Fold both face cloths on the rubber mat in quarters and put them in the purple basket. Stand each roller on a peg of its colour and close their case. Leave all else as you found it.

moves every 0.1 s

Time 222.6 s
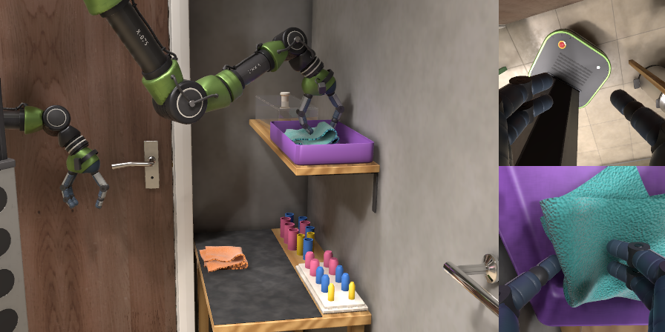C514 R547578672510599502401510491042t500472645i512531646m488532646e458555623 L388632672500600500598500481055t500537645i512464647m488464646e289561649

R494476498501501496500t500498500i500498500m500497500
R494476497501503496500
R493477495501506497500t500493500i500501500m500501500
R492479492501510498500t500496500
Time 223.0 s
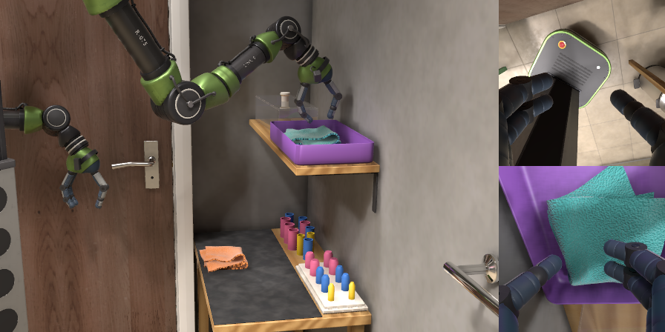C514 R546570671515599502401515494041t500471645i512529646m488529646e457555623 L388632672500600500598500481055t500537645i512464647m488464646e289561649

R490482490502513499500t500497500i500502500m500502500
R489485487503517499500
R489488486503519500500t500498500i500502500m500502500
R489491485503521501500
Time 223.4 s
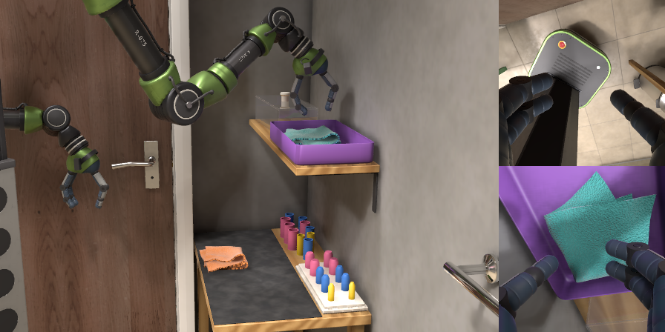C514 R542565667516599503402516513046t500468645i512531646m488531646e456556623 L388632672500600500598500481055t500537645i512464647m488464646e289561649

R491493486503521502500t500498500i500502500m500502500
R492495486503521502500
R494496487502520502500t500498500i500502500m500502500
R495498488502518502500
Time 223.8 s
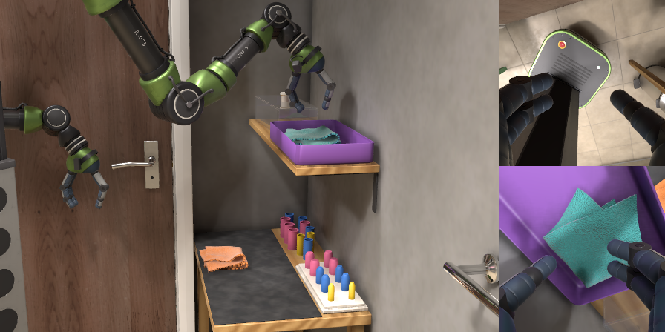C514 R540563662515599503408513537049t500466645i512533646m488533646e456556624 L388632672500600500598500481055t500537645i512464647m488464646e289561649

R496498490501515502500
R496499492501511501500
R497499495500507501500
hold
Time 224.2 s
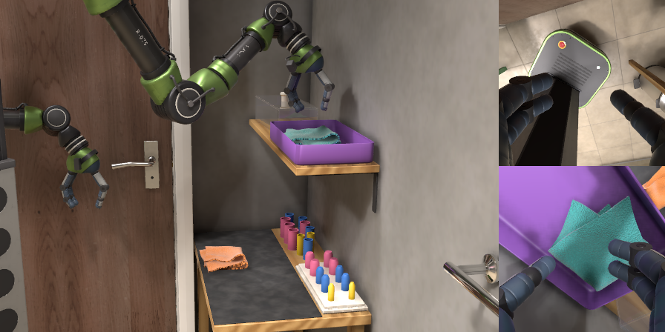C514 R539563660514599502414511550051t500465645i512533646m488533646e457555624 L388632672500600500598500481055t500537645i512464647m488464646e289561649

R499499499500501500500
hold
hold
R498500499501501500500
R497502498503503501500
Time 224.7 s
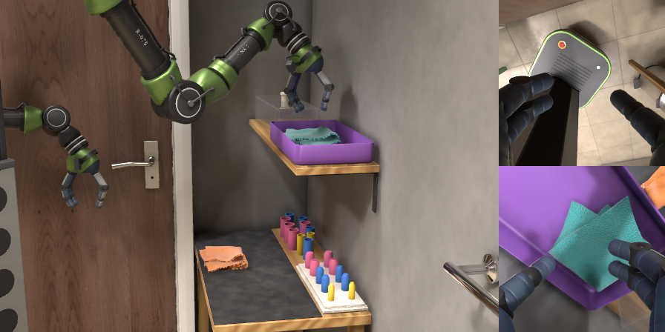C514 R539563660514599502415510552051t500465645i512533646m488533646e457555624 L388632672500600500598500481055t500537645i512464647m488464646e289561649

R496505498506505502500t500504500i500497500m500497500
R494508498509508503500t500502500i500498500m500498500
R493511498512510504500t500504500i500497500m500497500
R492513497513512505500t500500501i500500501m500500501
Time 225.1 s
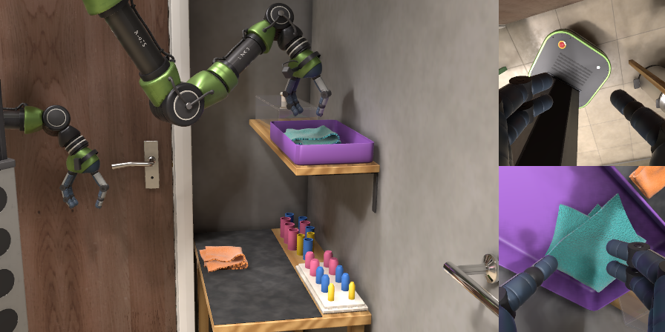C514 R537566659511599512420501560045t500468645i512531646m488531646e456556622 L388632672500600500598500481055t500537645i512464647m488464646e289561649

R492516497512513505500i500500501
R492518497510512505500t500499500
R493519498507510504500i500499500m500499500
R494519498504508503500
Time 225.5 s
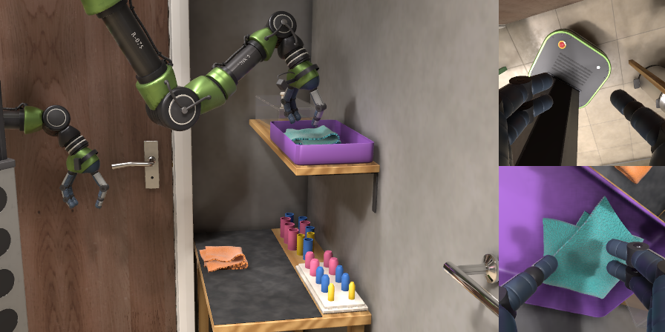C514 R535573659508597522429490570047t500467645i512531647m488532647e454558619 L388632672500600500598500481055t500537645i512464647m488464646e289561649

R495518499502506502500
R496516499500504501500
R498511499
R499507499500501500500
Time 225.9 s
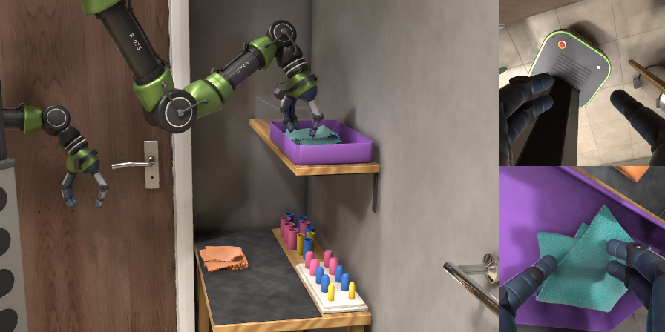C514 R534578659508597522433489573046t500467645i512531647m488531647e453559617 L388632672500600500598500481055t500537645i512464647m488464646e289561649

hold
hold
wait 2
R498500500i500501499m500501499
R498501500499499500500t500498500i500503499m500503499
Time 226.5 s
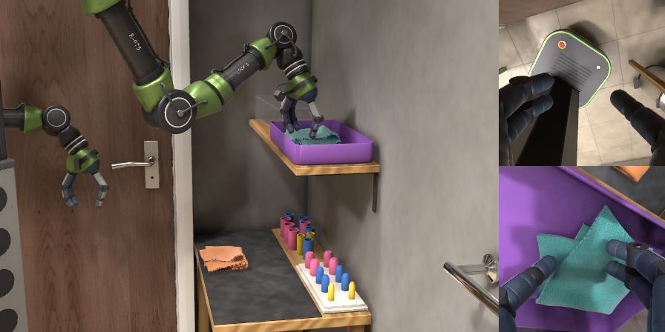C514 R534579659507597522433488573046t500467645i512531646m488531647e452559617 L388632672500600500598500481055t500537645i512464647m488464646e289561649

R497503500498497501500i500503500
R496506500497495501500t500497500i500503500m500503500
R496507500498495501500
R497509500498496500500i500501500
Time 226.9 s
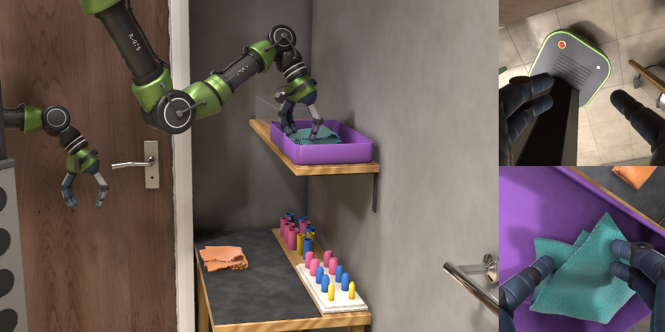C514 R533581659505598520430489570052t500465645i512534646m488534646e452560617 L388632672500600500598500481055t500537645i512464647m488464646e289561649

R498508499499497500500
R498508499
R499506499
R499505499
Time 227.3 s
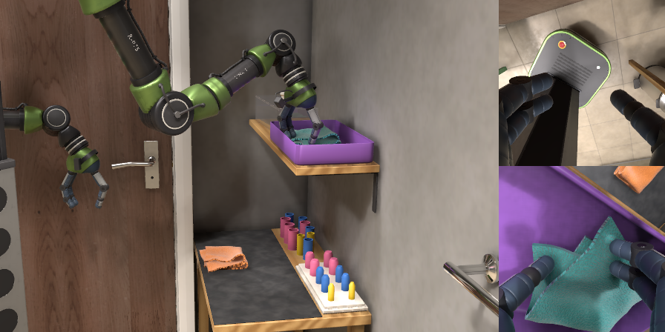C514 R533584659505598519428490569053t500464645i512534646m488534646e451560617 L388632672500600500598500481055t500537645i512464647m488464646e289561649

R499504499
hold
R498502500501502500500t500506500i500496500m500496500
R497502500502503500500t500511498i500492499m500492499
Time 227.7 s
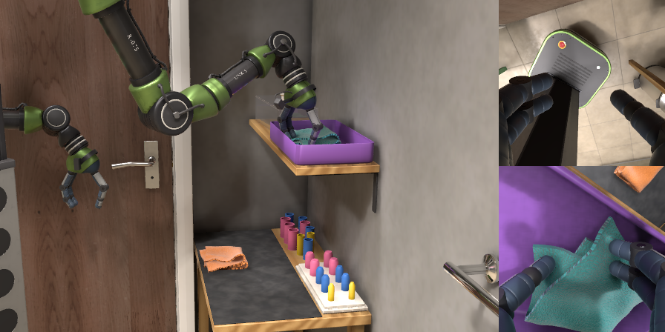C514 R533584659505598520429490570049t500467645i512533646m488533646e450560616 L387632672500600500598500481055t500537645i512464647m488464646e289561649

R496501500503504500500t500515497i500488498m500488498
R496501499503505499500t500513497i500489498m500488498
R496500499503505499500t500510498i500491499m500490499
R496500499503505499500t500504500
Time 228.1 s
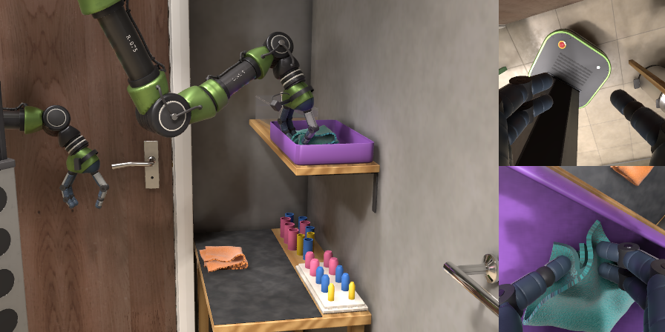C514 R532585659507597523433488573022t500482642i512520644m488522645e449561616 L388632672500600500598500481055t500537645i512464647m488464646e290561649

R496500499503506499500t500500501
R496500499503506499500i500500501m500498501
R496500500503507499500t500497501i500502501m500500501
R496500500504507499500t500496502i500503502m500502501
